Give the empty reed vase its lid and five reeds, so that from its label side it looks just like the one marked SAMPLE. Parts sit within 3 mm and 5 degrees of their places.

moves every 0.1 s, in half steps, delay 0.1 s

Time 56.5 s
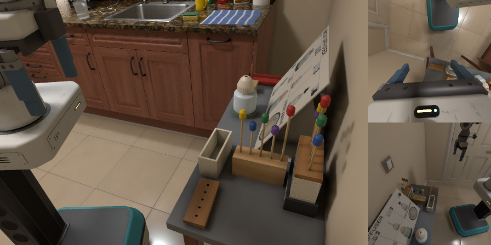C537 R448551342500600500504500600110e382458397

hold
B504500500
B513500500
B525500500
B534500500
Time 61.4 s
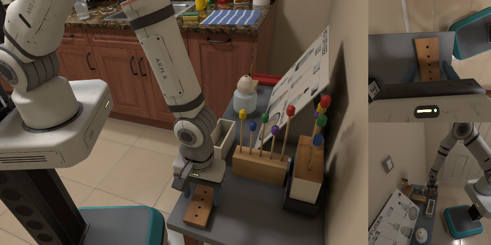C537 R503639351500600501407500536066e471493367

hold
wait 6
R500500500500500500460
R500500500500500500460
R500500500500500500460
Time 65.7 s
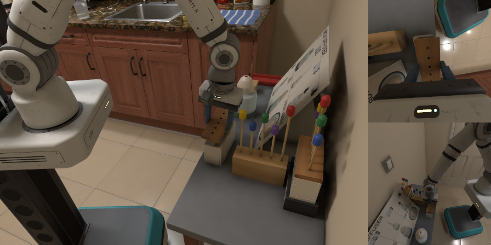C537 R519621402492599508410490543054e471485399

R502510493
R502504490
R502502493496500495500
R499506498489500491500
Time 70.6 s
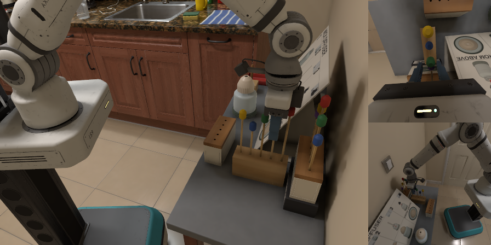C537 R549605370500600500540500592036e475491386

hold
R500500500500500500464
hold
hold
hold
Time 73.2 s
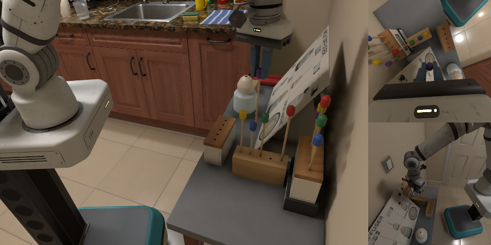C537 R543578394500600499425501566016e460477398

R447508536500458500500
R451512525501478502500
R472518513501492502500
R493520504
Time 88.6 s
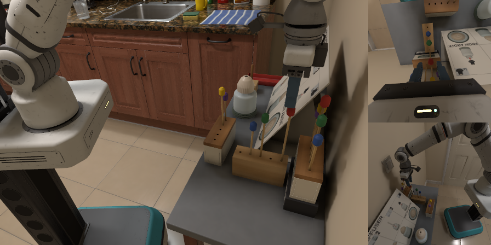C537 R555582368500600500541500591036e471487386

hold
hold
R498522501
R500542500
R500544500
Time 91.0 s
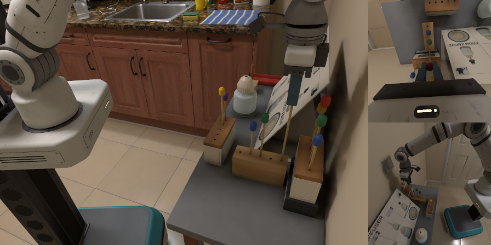C537 R555579368500600500540500592016e470486386

R481434524500456500500
R474460532500440500500
R471478537500432500500
R471492537498430501500
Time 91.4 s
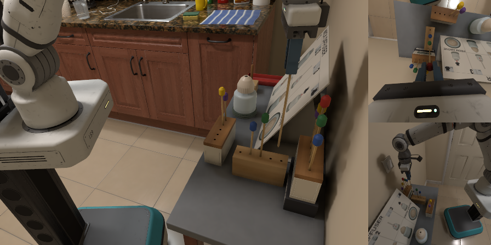C537 R552564372501600500515500599016e464480389

R470496536498430501500
R471498534501432502500
R470498533501432502500
R470500533500430500500
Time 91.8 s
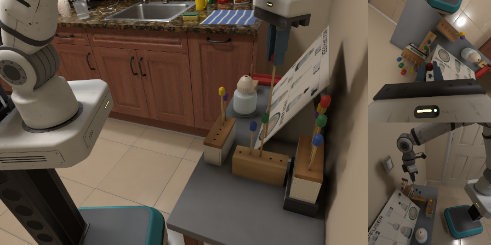C537 R546563379500600500465500594016e458476393

R467500535500430500500
R461500535500432500500
R456500534500434500500
R446504532500448500500
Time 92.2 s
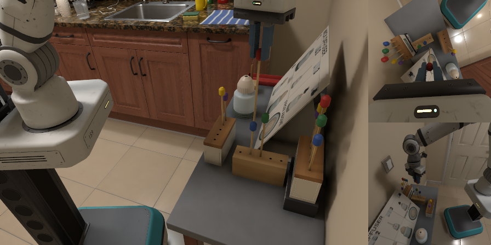C537 R540563387500600500425500566016e453472396

R443510529500468500500
R460516518500484500500
R481520508
R496516501
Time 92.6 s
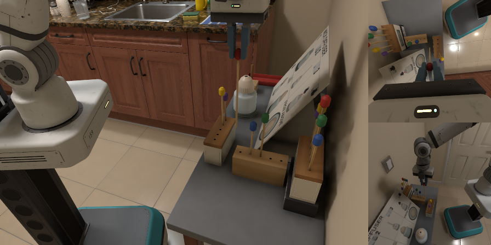C537 R529565393501600500410501543016e445468398

hold
hold
hold
hold
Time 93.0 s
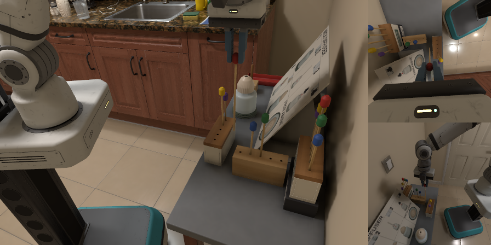C537 R529567393500600500410500543016e445468398

R483502517
R462506532
R454508538
R462510532
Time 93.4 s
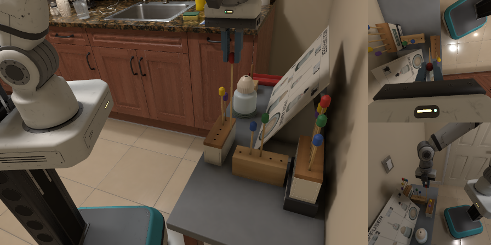C537 R526568396500600500410500543016e442466399

R479514518
R491514508
R497514503
R500512500
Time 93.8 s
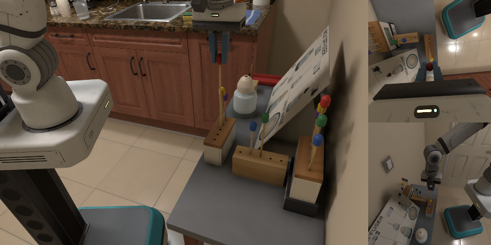C537 R520570400500600500410500543016e439465401

R500508500
hold
hold
hold
R500524500
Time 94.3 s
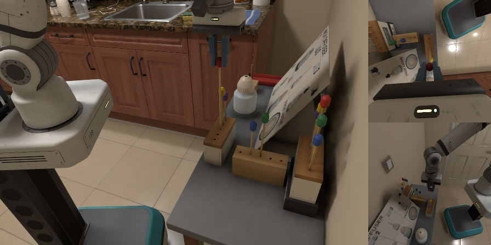C537 R520572401500600500410500543016e440465401

R499548498
R499566498
R500564500
R497552500
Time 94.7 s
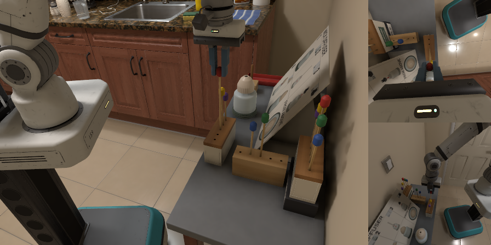C537 R520580400500600500410500543016e444467401

R500534500500500497500
R500516500
hold
hold
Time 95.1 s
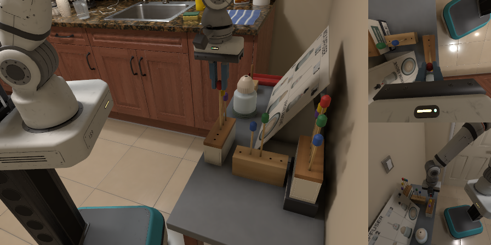C537 R520588400501600500410501543016e448469401

R500500500
hold
hold
R499500498
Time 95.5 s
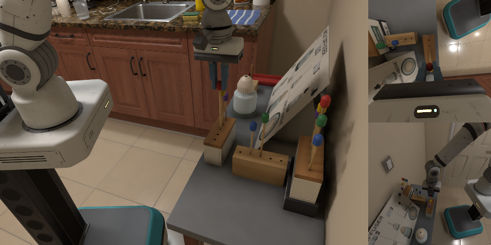C537 R520588401501600500410501543016e448469401

R497502500
hold
R500502500500500500514
R500502500
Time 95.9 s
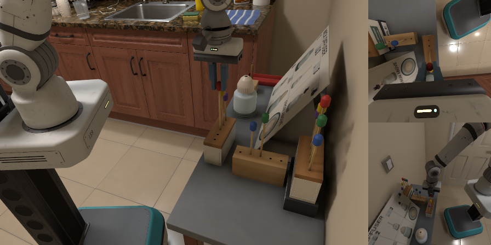C537 R520589400501600500410501543016e448469401

hold
R500500500
R502496499500502500506
R505474496500508500500
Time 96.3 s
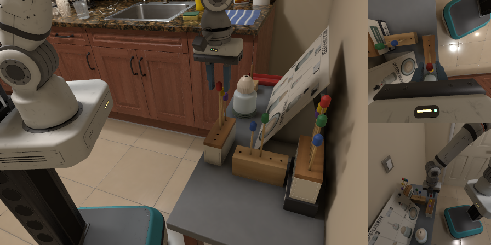C537 R520589400501600500410501543030e449469401

R509454489500518500500
R518456477500542500500
R527474467501562502500
R533492465501572502500
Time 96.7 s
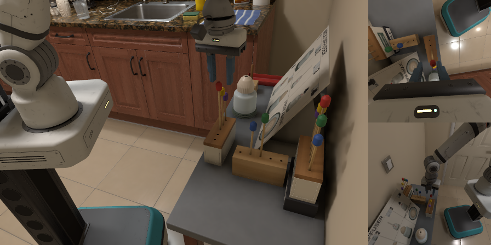C537 R522582398501600500417501556036e446468400

R533500465500574500500
R528502468500574500500
R527504467500574500500
R528506468500574500500
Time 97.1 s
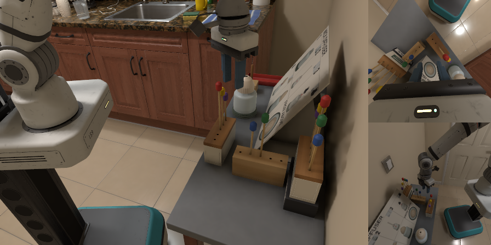C537 R528581391501600500456501590036e451471397

R528508468500574500500
R529508466500574500500
R532512463500572500500
R538516455500560500500
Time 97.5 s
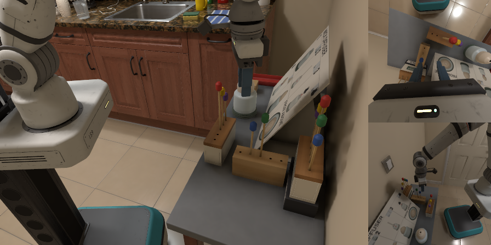C537 R534583384500600500508500600036e456474394

R543522451500544500500
R538526458500524500500
R525526471
R513516487
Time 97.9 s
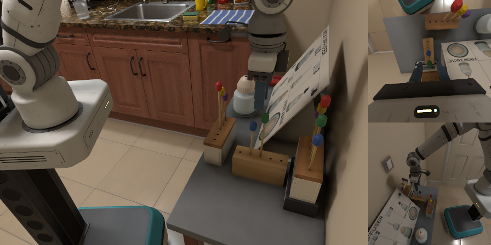C537 R542587375500600500540501592036e464480390

hold
hold
hold
R498522501
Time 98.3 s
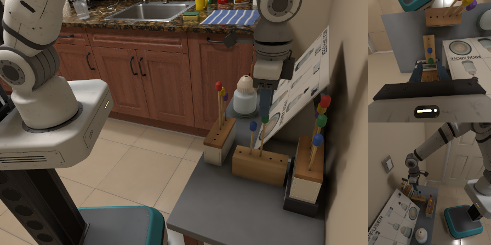C537 R543589373500600500541501591036e466481389

R498542501
R500544500
R500530500
R497514500
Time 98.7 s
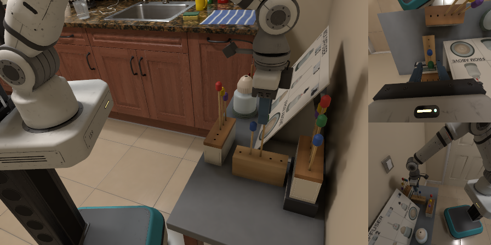C537 R543596373500600499540501591036e468484388

hold
R500500500
hold
R500500500500500500464
hold
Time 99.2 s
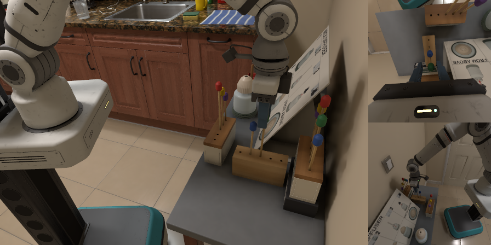C537 R543598373500600499540501591036e469484388

hold
hold
hold
hold
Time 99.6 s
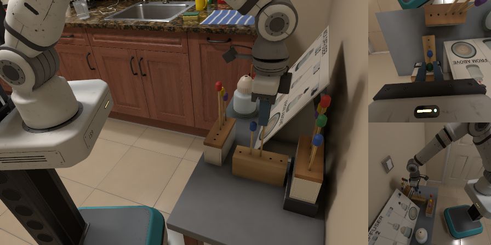C537 R543598373500600499540501591016e469484388

R500494500
R500468500
R500436500
R500410500
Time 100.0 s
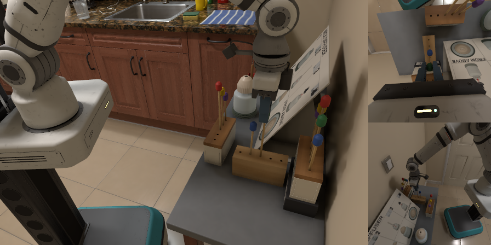C537 R543594373500600499540501591016e468484388

R500402500500496500500
R501414502500478500500
R501434507500458500500
R506456516500444500500
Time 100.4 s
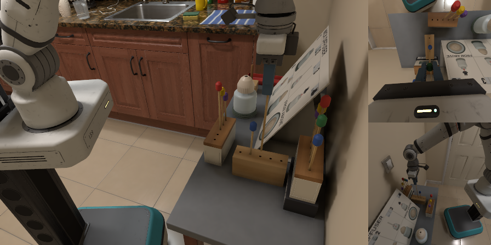C537 R543575373500600499531500595016e461478390

R506472523500436500500
R500488528500432500500
R489496530500432500500
R479500528500432500500
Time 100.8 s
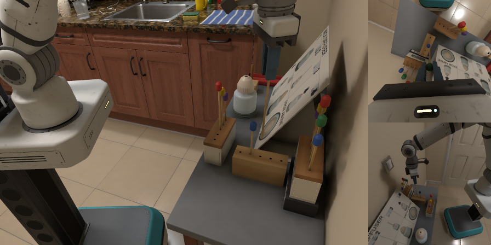C537 R544570378501600500485500599016e459476392

R475500523500432500500
R473500520500432500500
R470500520498432501500
R467498520498432501500
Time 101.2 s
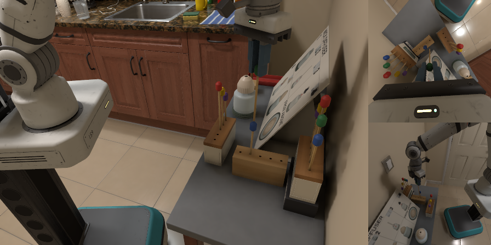C537 R539571383501600500441500581016e455473394

R464502522500434500500
R458506525500446500500
R455510527501460502500
R467516520501478502500
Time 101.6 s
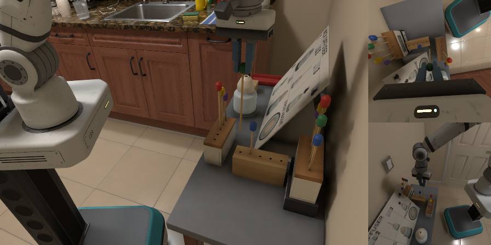C537 R531571388500600500413500549016e449470396

R484520508
R496514501
hold
R500500500
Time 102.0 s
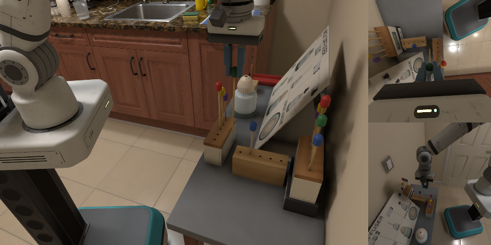C537 R528574390500600500410500543016e447469397

hold
hold
hold
hold
R478502511
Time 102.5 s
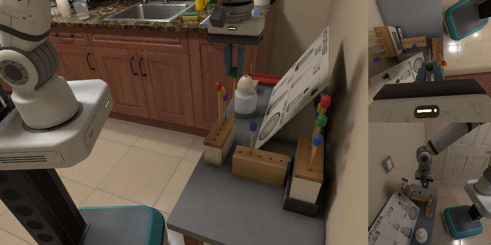C537 R528575390500600500410500543016e448469397

R457506520
R450508524499500498500
R459512519
R475514511
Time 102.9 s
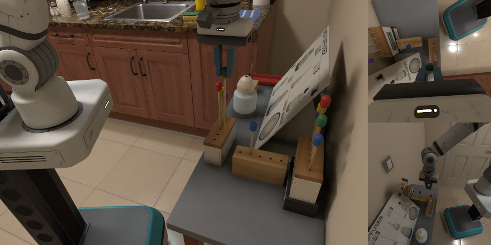C537 R521576393500600500410500543016e443467398

R490514503
R498512501
R500512500
R500508500
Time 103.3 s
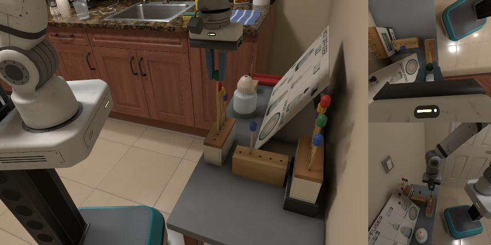C537 R518578395500600500410500543016e442466399

hold
hold
hold
hold
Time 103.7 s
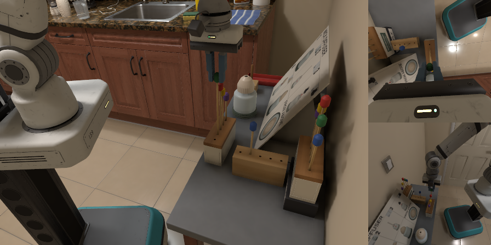C537 R518580395500600500410500543016e442466399

R498522501
R497548500
R497566500502500499500
R499566498
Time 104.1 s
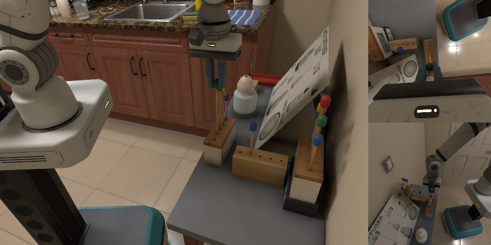C537 R518586395500600500410500543016e445467399

R499552498
R499536498
R500518500
hold
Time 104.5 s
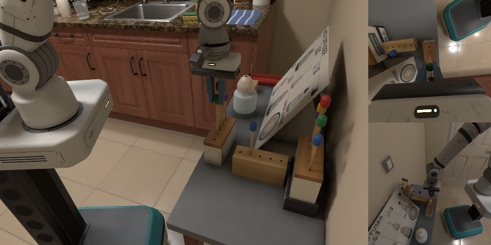C537 R517596395501600501410500543016e451471398

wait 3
R500502500
hold
R500504500500500500514
hold
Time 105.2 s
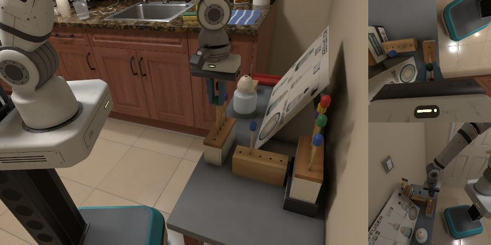C537 R517596395501600501410500543016e452471398

hold
hold
R500494500500502500506
R499470498500510500500
